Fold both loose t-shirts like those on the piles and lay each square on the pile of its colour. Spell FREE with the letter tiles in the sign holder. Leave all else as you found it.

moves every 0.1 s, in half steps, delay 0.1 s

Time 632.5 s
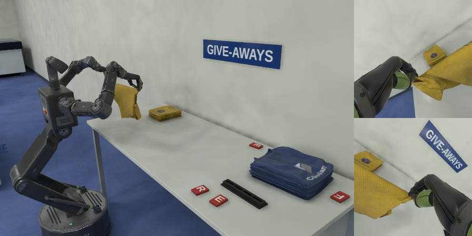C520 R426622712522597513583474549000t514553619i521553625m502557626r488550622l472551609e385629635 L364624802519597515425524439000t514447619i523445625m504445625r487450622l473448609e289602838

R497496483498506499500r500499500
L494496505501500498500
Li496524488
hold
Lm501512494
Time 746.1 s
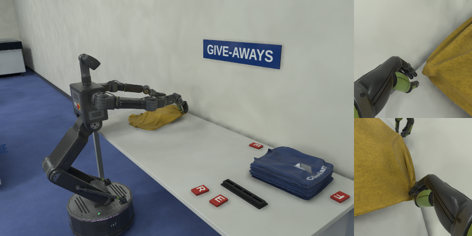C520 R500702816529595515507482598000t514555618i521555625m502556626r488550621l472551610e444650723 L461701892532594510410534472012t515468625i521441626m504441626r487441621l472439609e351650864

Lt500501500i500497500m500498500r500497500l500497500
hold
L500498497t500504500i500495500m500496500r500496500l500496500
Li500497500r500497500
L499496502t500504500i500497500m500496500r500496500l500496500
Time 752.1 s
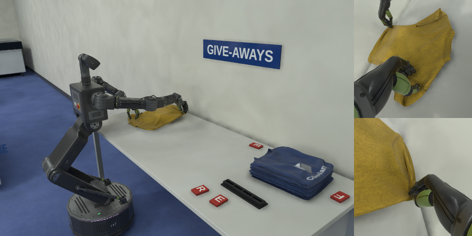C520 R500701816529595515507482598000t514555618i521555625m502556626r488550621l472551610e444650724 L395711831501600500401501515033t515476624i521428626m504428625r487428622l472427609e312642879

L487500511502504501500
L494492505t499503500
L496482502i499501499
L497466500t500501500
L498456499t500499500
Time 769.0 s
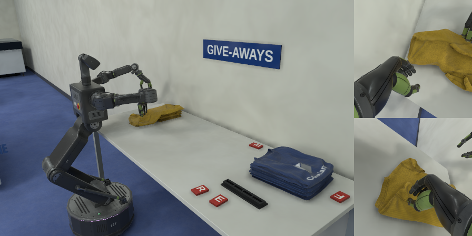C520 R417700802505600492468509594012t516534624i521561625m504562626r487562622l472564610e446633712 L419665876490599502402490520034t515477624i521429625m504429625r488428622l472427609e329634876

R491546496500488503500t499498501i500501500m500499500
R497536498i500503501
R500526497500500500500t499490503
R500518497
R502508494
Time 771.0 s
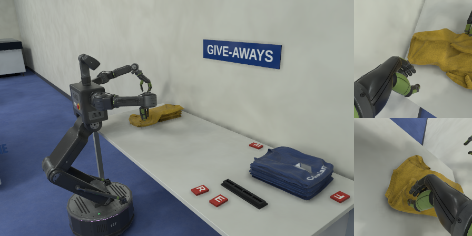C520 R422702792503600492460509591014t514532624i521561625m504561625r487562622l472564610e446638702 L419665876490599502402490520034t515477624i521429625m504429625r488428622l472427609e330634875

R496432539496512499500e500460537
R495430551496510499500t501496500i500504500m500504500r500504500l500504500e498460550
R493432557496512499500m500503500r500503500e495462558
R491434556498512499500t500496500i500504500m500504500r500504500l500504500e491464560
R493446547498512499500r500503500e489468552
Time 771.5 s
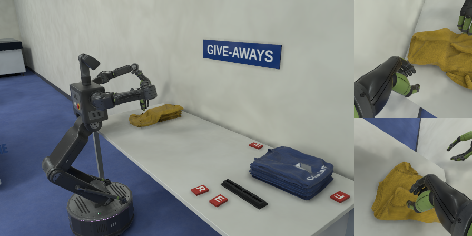C520 R421684805503599488471512595024t515527624i521566625m504567625r487567622l472570610e445627713 L419665877490599502403490520034t515477624i521429625m504429625r488428622l472427609e329634876

R494458535498510499500e490476540
R497476518498506499500e493484522
Rt500499500
R500498497
R500498497
hold
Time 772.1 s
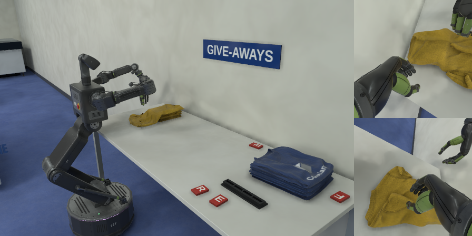C520 R420677812503599487476514596029t515524624i521569625m504569625r487570622l472572610e443621721 L419665877490599502402490520034t515477624i521429625m504429625r488428622l472427609e329634876

hold
hold
R502500497
hold
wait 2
R488504509i500501500m500501500 L508506499502502497500t500501500m500499500l500499500
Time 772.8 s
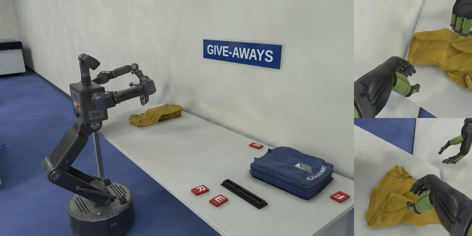C520 R421677811503599487476514596030t515524624i521569625m504569625r487570622l472572610e443621721 L419665877490599502402490520034t515477624i521429625m504429625r488428622l472427609e329634876

R477512521502498501500t500499500r500501500l501501500 L519516501505506494500r500499500
R470520530 L528524503506508495500
R468522536503498500500i500501500m500501500r500501500 L532526504506508495500t500501500i500499500m500499500l500499500
R463524540503496500500 L535530503505508494500
R458526544t500499500r500501500l500501500 L538534506506508492500r500499500
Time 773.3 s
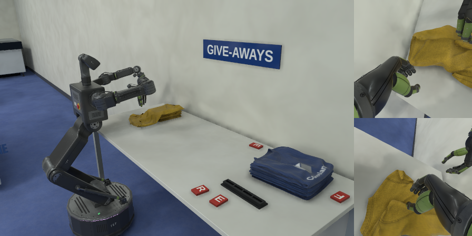C520 R415682819504599488475513596032t515524624i521570625m504570626r487571622l473572610e442623728 L426670878494600506403493525036t515478624i521428625m504428625r487427622l472425609e333636874

R456528547502498501500e483510557 L541534505506508492500e531512488
R456528547504496501500i500501500m500501500e480510557 L541536505506508492500t500501500i500499500l500499500
R457530548 L542534506506506492500
R457530545503498500500l500501500 L542538506505506494500m500499500
R458528544502498501500t501499500 L541534505506508492500
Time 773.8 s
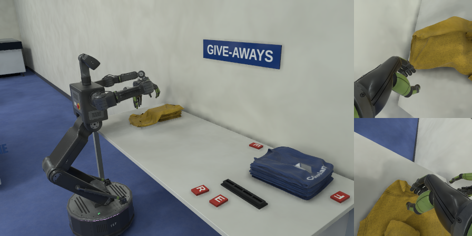C520 R403690832503599489472511595033t514523624i521571625m504571626r487572622l473573610e437626743 L438681881502599511405498532037t515479624i521427625m504427625r487426622l472424609e341641871

R462526542502496501500r500501500 L536532504508508493500t500501500r500499500l500499500
R466522537t500499500 L532528504508508493500
R469518532504498501500t500499500i500501500m500501500l500501500 L529524501506508492500i500499500m500499500
R474516525504498501500 L523520499506506492500
R481512519503498500500e485508521 L517514500505506494500
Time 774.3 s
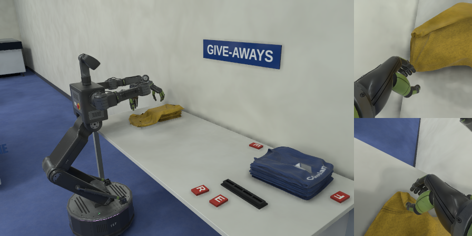C520 R393697843503600491469509595035t515522624i521572625m504572626r487572622l473574610e431632755 L447689883509598516408502539039t514480624i521426625m504426625r487425622l472424609e350646865

R488504509e489502515 L507506500
Re496500505 L502500497501502498500
hold
hold
hold
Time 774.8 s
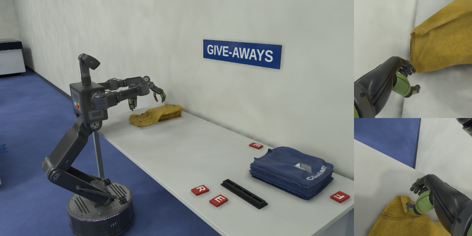C520 R391698845503600492468509594036t515522624i521572625m504572626r487572622l473575610e429632758 L449691883512598517409504541039t514480624i521426625m504426625r487425622l472424609e352647864

hold
R500498497
L498496496
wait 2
R500502497500498500500 L502500497499500492500t501503500i500497500m500498500r500497500l500497500
R498506499500496500500 L502504497495500484500t501506500i500495500m500495500r500495500l500494500
R497508500 L503508500494500481500
R496508502500498500500 L504510501494500481500t500506500i500495500m500495500r500495500l501495500
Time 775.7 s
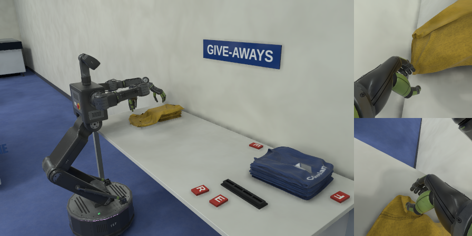C520 R391699846503600492467509594036t515521624i521572625m504572626r487572622l473575610e429633759 L450692883519597515410511541047t515484624i521422625m504422625r487422622l472419609e350649865

R497510500500498500500 L507512498494500481500
R496512499502496501500 L507514498493500482500t500505500i500495500m500495500r500495500l500496500
R496512499 L506516499493500482500m500497500
R497512500500498500500i500499500m500499500l500499500e498520503 L507516498493500480500t500504500i500496500m500495500r500495500l500497500
R497512500501498498500e498526506 L508516499493500480500m500497500r500497500l500497500
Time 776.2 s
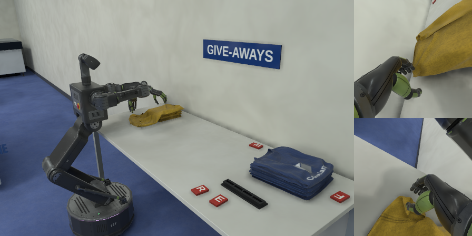C520 R391703846503600492465508593036t515521624i521572625m504572626r487572622l473575610e428636759 L453696883535593509413529540060t515491624i521416625m504416625r487415622l472413609e346657866

R494514501501496498500e498530503 L508516499494500481500t500505500i500496500m500496500r500496500l500496499e502520494
R497514500500496500500e496528505 L510512497494500481500m500497500r500497500e501526488
R497514500t500501500e496530502 L510512497494500481500t500504500i500496500m500496500r500496500l500497499
R496514499500498500500e497524500 L511514495494500481500t500503500i500496500m500496500r500497500
R497510500500496500500e495524504 L511508495494500481500t500504500i500495500m500495500r500496500l500495498
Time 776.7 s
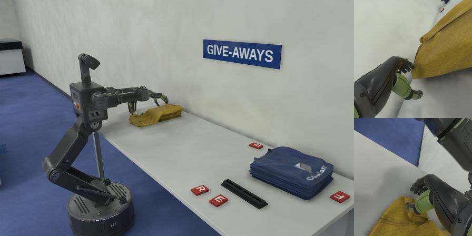C520 R390707847503600492462509592035t515522624i521571625m504572626r487572622l473574610e428643760 L456700883552585503420547538072t515496624i521410625m504410625r487409622l472409609e345666864

R498510499e495528504 L509508494493500482500t500504500r500496500l500496499
R500508497500498500500e496524502 L511502495495500484500i500497500
R500508497e497520500 L514502491497500488500t500502500l500498499
R500508497e498522496 L518498486t500502500m500499500r500499500l500498499
R500508497e497522498 L521496481500500497500r500499500
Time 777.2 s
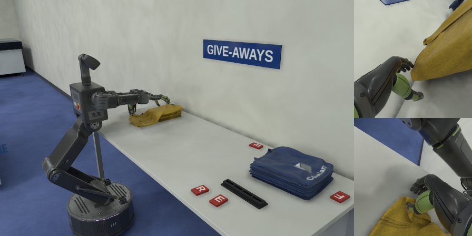C520 R389710848503600492460509591034t515522624i521571625m504572626r487572622l473574610e427649760 L461702882563577499428559536081t515501624i521405625m504406625r487405622l472404606e347672859

R501508498e497520498 L523492479i500499500m500498500r500498500
R500508497 L521496478500500497500
R500506497 L520494480t500501500i500499500
R500504497 L517496483
R500504497 L513496485498500499500
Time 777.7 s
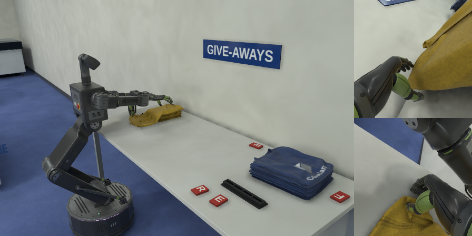C520 R389712848503600492460508591034t515522624i521571625m504571625r487572622l473574610e426653760 L467701877565576499429561535084t515503624i521404625m504404625r487403622l472403606e353671855

L507496490
Rm500501500 L501496496
hold
hold
Ri500502501
Lt500497501r500505500l500503502
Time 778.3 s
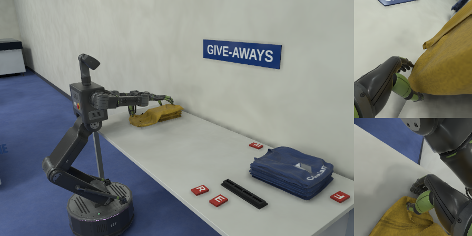C520 R389712848503600492460508591033t515522624i521570625m504571625r487572622l473574610e426653760 L468701876565576498429562535085t515503624i521404625m504404625r487403622l472403606e355670853

L498494496502500501500t500490501i499504501m500502500r500506500l500505502
L498492496503500502500t501481501i499509501m501505500
Ri501503500 L497492498t502467498i499517501m501509500
L497492498502500504500t503455490i500525499m500514499r500503500l500499500
L495492496t503464488i500523496m500516498r500509500l500505500
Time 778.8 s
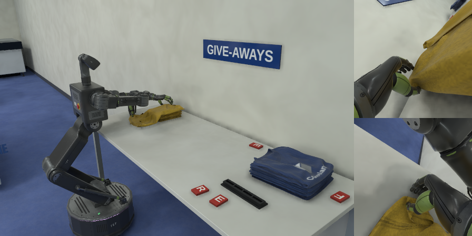C520 R389712848503600492460508591034t515522624i521570625m504572625r487572622l473574610e426653760 L468701876564577499428560536047t516476624i520418627m504411625r487409622l473411609e355670854

R499504494i500504501 L496490495502500504500t502480491i500516495m500515498r500513500l499508500
L495494496502500504500t501502500i500504498m500506499r500508500l499505500
L497494498502500504500t498521507i500495501m500500501r500504500l500503500
L497492498502500504500t497536509i500484503m500491502r500496500l500497500
L497492498502500504500t498525506i500491502m500497502r500501500l500502500
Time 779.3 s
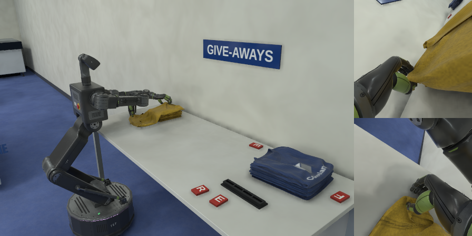C520 R389712848503600493460508591034t515522624i521571625m504572625r487572622l473574610e427653760 L467699876561579500426557537022t516465621i521430624m504425624r487421622l472419610e353669856

L497492498502500504500t499515502i500494501m500497501r500499500l500500499
Ri500504501 L497492498502500504500t500502500i500501500m500502500r500503500l500503500
L497490498502500504500
L497492498502500504500t500496500i500504500m500504500r500505500l500504500
L495492496503500502500t501492499i500504499m500502499r500506500l500506500
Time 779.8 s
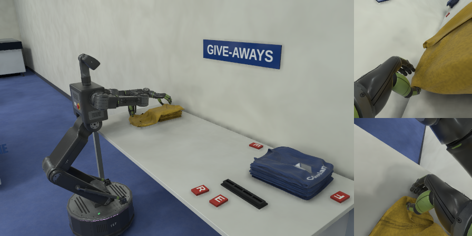C520 R389712848503600493460508591034t515522624i521571625m504572625r487572622l473574610e427653760 L467698876558581502424553537046t515484624i521423626m504423625r487422622l472420609e353667857

Rt500501500i500501500r500495500l500496500 L496492495503500502500t500496500i500505500m500505500l500503500
Rt500506499i500497500m500498500r500493500l500494500 L497494498502500504500t500493499i500506499m500503500r500506500l500506500
R501506496497500498500t501514497i500493499m500496499 L497494498501500506500t501482496i500511498m500506499r500505500
R500506493495500496500t502524493i500487497m500493498l500497500 L496496499502500507500t500498500i500502500m500501500r500505500l500505500
R503506490t502524492i500485496m500492498r500498500l500498500 L496496499504500505500t501490498i500506499m500505499r500504500l500504500
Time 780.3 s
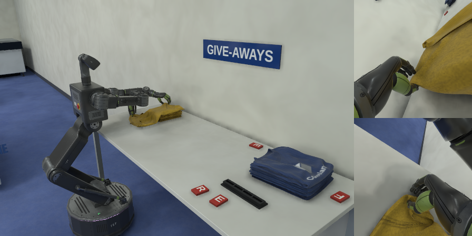C520 R389712848504600492460509591021t516532623i521567625m504569625r487566622l473568610e426653760 L466697876555584503422550538021t516468622i521434624m504429625r487431622l472429609e352666859

R502502491497500498500t503523490i499485495m500492498r500497500l500497500 L495496496504500505500t502477491i500514496m500509498r500504500l500504500
R502500494497500498500t502516493i499488497m500493499r500496500l500496500 L495494496504500505500t505463481i500522492m500513496r500504500l500504500
R502500494494500498500t502514494m500495499r500496500l500495500 L495494496504500505500t504471484i499518493m500512496r500505500l500505500
Rt502515493i500486496m500495499r500496500l500496500 L497496498502500504500t503478487i499517493m500509497r500505500l500505500
R502502494497500498500t502514493r500496500l500496500 L497498498502500504500t503479488i499519493m500508498
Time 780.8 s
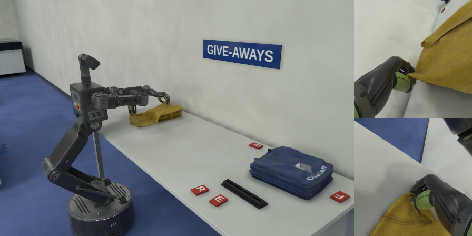C520 R390713847505599488460513591000t516546619i520560624m504559623r487561622l473563610e426652761 L465697876551586506420545540000t517452617i520440623m504439623r487438622l472436609e352663860

Rm500495499r500496500l500496500 L497498498502500504500t504478487i500520492m501509497r500503500l501503500
R500504493497500498500t502515493 L495496496502500504500t503477486i499522491m501510497r500503500l501504500
Rt502519491i499483494m501495499 L494496498502500504500t503476486r500503500
R499504494497498498500t503527484i498478491m501492497r500499500 L494498498502500504500t503476485i497523490m500508497r500503500l500503500
R499506494t504528483i498477490m501491496r500498500l500498500 L496498499504500505500t503475485m500508497r500503500l500502500
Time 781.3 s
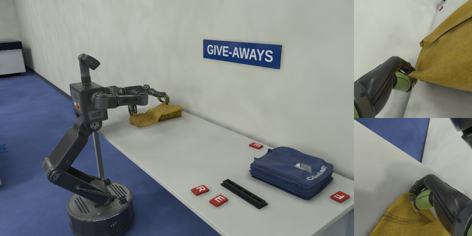C520 R390713846506599487461515591000t517546620i522559625m504557624r487556622l472558610e426652761 L464697877548588507418541540000t517451618i522441624m504444623r487443622l473442609e352662860

R499506494496500499500t504528482i495478490m500491496r500497500 L497498498504500505500t504474484i498524490l500502500
Rt504526483i492481491m500491496l500497500 L497496498502500504500i499525489m501509497r500502500l500502500
Ri495478490m501490496r500498500 Lt504473483i499526489l500502500
Rt508526483 Li498526488m501510496r500502500l500502500
R502506497i499476489m502487494r500499500 Lt504472482i499527488l500502500
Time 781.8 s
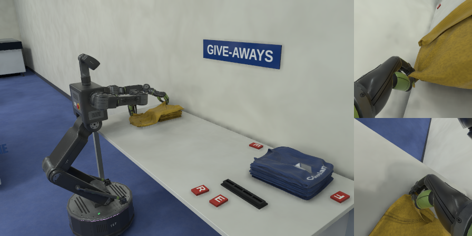C520 R390713846507599485460516590000t513551618i521557625m503558625r487553622l472555610e425652762 L463697877545589509417538541000t516451619i520441625m504445624r487446622l473445609e352661861

Rr500499500l500499500 Lm500510495r500502499
Rt508527483 Lt504471481
Ri497476488r500499500 Li499527487m501510495r500501500l500501500
Rt508527482m501487493
Rm501486493r500499500l500499500 Li499528487
Rt507527482 Lm500510495
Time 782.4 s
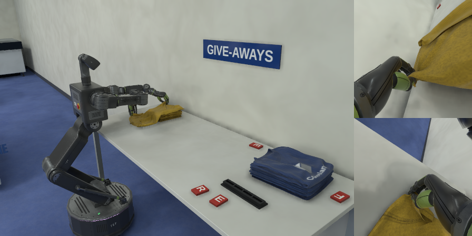C520 R390713846507599485460516590000t514552618i523556625m503558625r487551622l472554610e425652762 L463697877545589509417538541000t517451619i521441626m505445624r487449622l472447609e352661861

hold
Lt505470481r500501500
Lm501510495l500501500
Lt505470480i498529486
Lt505470480m501511495r500501500
Ll500501500
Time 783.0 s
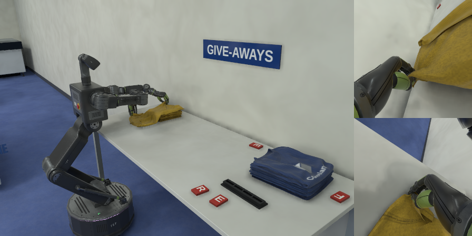C520 R390713846507599485460516590000t513552618i523556625m503558625r487551622l472553610e425652762 L463697877545589509417538541000t517450620i522441626m504446624r487450622l472448609e352661861

hold
Lt504470480i497530486r500501500
hold
hold
Lt505469479m501511494l500501500
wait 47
R500498493 L501494496505502504500
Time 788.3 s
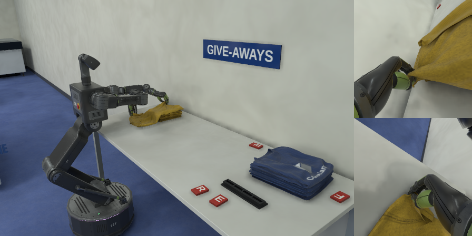C520 R390713846507599485460516590000t513552618i523556625m503558625r487551622l472553610e425652762 L463697877545589509417538541000t517451620i521442627m505447624r487451622l472450609e352661861

R502490491 L502490494508502506500
R503480492i496476488 L503486490508502509500
R502472494 L501484488508502509500
R500470493 L503482490510502507500
R502470491r500499500 L504484488510502507500
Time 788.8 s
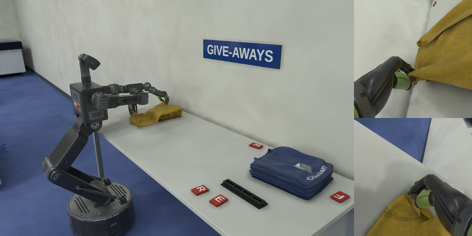C520 R391709845507599484461517590000t513552618i523556625m503558625r487551622l472553610e426650761 L464695876540591513416530544000t517451620i521442627m505447624r487451622l472450609e354657860

R508468486t508527482 L505484486510502510500
R511466481 L505484486512502511500
R512464474 L506482485512504511500
R515466469i497475488l500499500 L506482482512504511500
R514470471 L505484484513504509500
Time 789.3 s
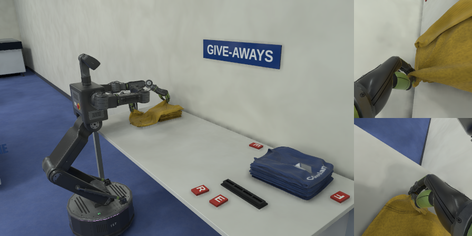C520 R393701841507599485460517590000t513552619i523556625m503558625r487550622l472553610e430646757 L465691874532592521415518549000t517451620i521442627m505447624r487451622l472450609e358652858

R512476477t508528481 L505486486513504509500
R505486486m502485493 L502492491507502508500
Ri498474487
hold
hold
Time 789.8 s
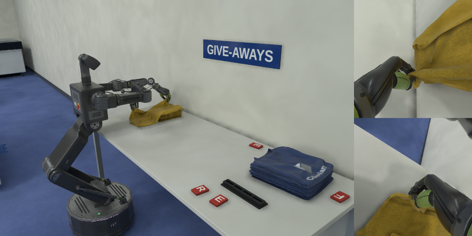C520 R396697837507599485461517590000t512552619i521556626m501557626r487550622l472552610e433643753 L466689872526592528415509552000t517451620i521442627m505447624r487451622l472450609e362648855

Rr500499500
hold
hold
R500498497
Re500496500
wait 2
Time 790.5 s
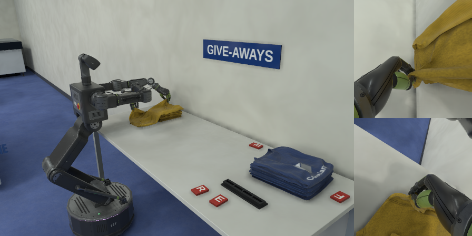C520 R396697837507599484460517590000t512552619i521556626m501557626r487549622l472552610e433643753 L466689872526593528415509552000t517451620i521442627m505447624r487451622l472450609e362647855

hold
hold
hold
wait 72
R504490488503500500500 L499494494506500502500
R512482477504500501500 L503492490509502504500
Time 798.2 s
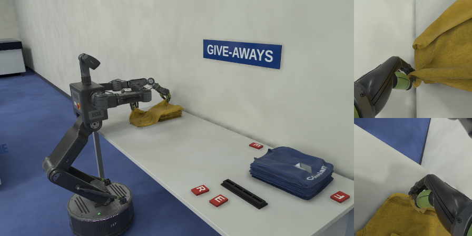C520 R396697837507599484461517590000t512552619i521556626m501557626r487549622l472552610e433643753 L466689872526593528415509552000t517451620i521442627m505447624r487451622l472450609e362647855

R518474469506500502500 L506488485510502507500
R519474464506500502500 L506490485510502507500
R519478464506500502500 L506490485510500507500
R519482464505500504500 L505494484510500507500
R520490463506500505500 L505496484510502507500
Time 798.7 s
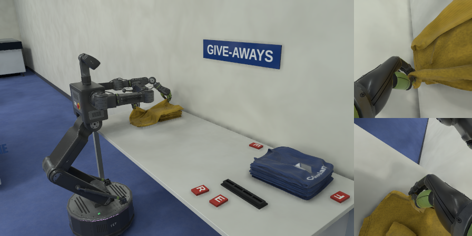C520 R400691830505599489460512591000t512552619i521556626m501557626r487549622l472552610e438642744 L468687870521591535415499553000t517450620i521442627m505447624r487451622l472450609e365644852

R522498459509500504500e521508444 L506498485508502506500
R525502459509500504500e519510444 L506498485508500506500
R524504461508500503500e516514445 L505498484508500506500
R518504466508500503500e512514449 L503500485508500506500
R513502475508500503500 L501498488509500504500
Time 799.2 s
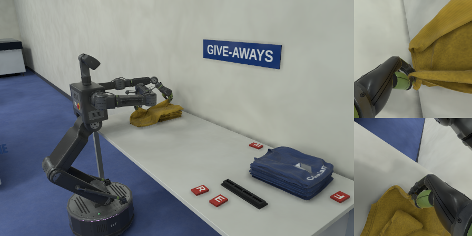C520 R406691820502600497460504592000t512552619i521556626m501557626r487549622l472552610e443644729 L470687867516589542416490553000t517450620i521442627m505447624r487451622l472450609e370642846

R508500486
L497498498
hold
R497498500 L496498499
hold
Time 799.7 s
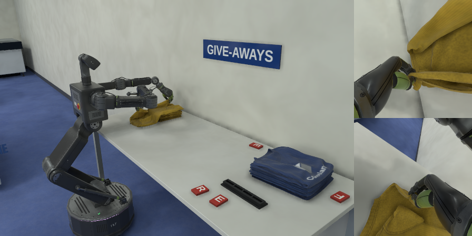C520 R409692816500600500460500592000t512552619i521556626m501557626r487549622l472552610e445645724 L470687865514588545416486553000t517450620i521442627m505447624r487451622l472450609e372641844

hold
hold
R497496500 L496498499
hold
R497498500
hold
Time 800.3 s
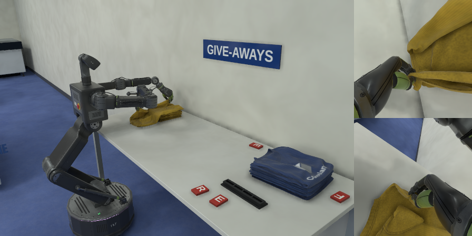C520 R408691817500600500460500592000t512552619i521556626m501557626r487549622l472552610e445645724 L470687865514588545416486553000t517450620i521442627m505447624r487451622l472450609e371641844

hold
L490500507494500495500
L484502515487500491500e478508533
L482504521484500488500
L484502518484500488500
L487500511489500492500t502478487i498524489m499507496r500498500l500498500
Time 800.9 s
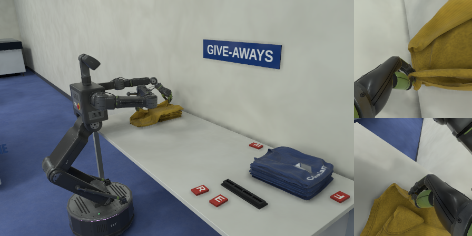C520 R408692817500600500460500592000t512552619i521556626m501557626r487549622l472552610e445645724 L469688868519590539416495554000t517450620i521442627m505447624r487451622l472450609e367643850

L492500504495500496500t500498499i499510495m499499499r500493500l499494500
L497498500t498513504i499500498m499494501r500492500l500491500
L497498500498500499500t498517504i499499498m500493501r500491500l500491500
L494498501t498519504i499497499m500492501r500492500l500493500
Li500494500m500494500r500493500l500493500
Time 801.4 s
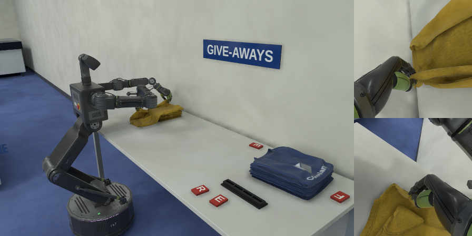C520 R408691817500600500460500592000t512552619i521556626m501557626r487549622l472552610e445645724 L467689870523591533416501554004t515461623i521442625m504442625r487443622l472441609e364645853

L494498501498500499500t500505500m500496500r500495500l501494500
Lt500503500i500495501m500496500r500495500l501494500
L496498502
L497496500498500499500t500504500i500496500m500496500r500495500l500495500
L496496499m500497500r500497500
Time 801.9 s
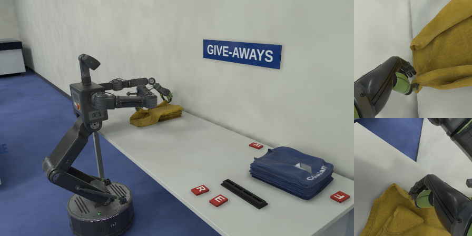C520 R408691817500600500460500592000t512552619i521556626m501557626r487549622l472552610e445645724 L467689871523592533416502554024t515473625i521434626m504434625r487433622l473431609e364645854

L494496501498500499500i500498500r500498500
L492486501497500500500m500499500
L487474501497502500500i500499500m500499500r500499500
L484460498499504502500
L484452495498504503500t501501500i500499500l500499500
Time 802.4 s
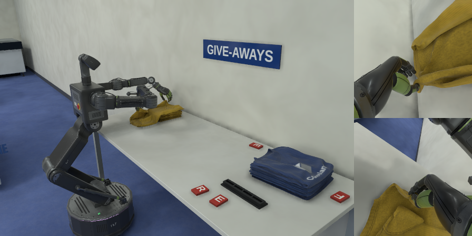C520 R408691817500600500460500592000t512552619i521556626m501557626r487549622l472552610e445645724 L466687871524592530416504554030t514476624i521431625m504431625r487430622l473428609e362645855

L485452497
L486462495497502500500t500501500
L491478496
hold
hold
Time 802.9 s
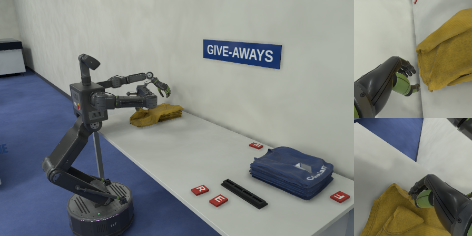C520 R408691817500600500460500592000t512552619i521556626m501557626r487549622l472552610e445645724 L463677870523593528417504556032t515477624i521430625m504430625r487429622l473427609e360640857

L498498499
hold
L490500507495500496500t500501500i500499500m500499500r500499500l500499500
L479506522491500488500
L467512538486500482500t500501500i500499500m500498500r500499500l500499500
L460514548485500479500e446536540
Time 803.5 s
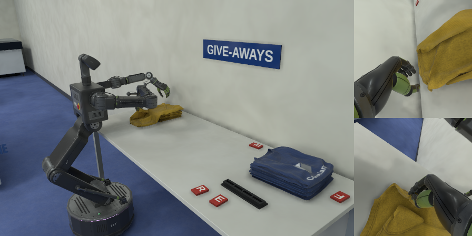C520 R408691816500600500460500592000t512552619i521556626m501557626r487549622l472552610e445645724 L461678872527593525418508556033t515477624i521429625m504429625r487429622l473427609e357643860

L460518548485500479500t500501500i500499500r500499500l500499500e451536533
L465520541484502481500
L471528533484502481500t500502500i500498500m500499500r500498500l500498500
L477536528484502478500i500499500l500499500
L481544523484502478500i500499500m500499500l500499500
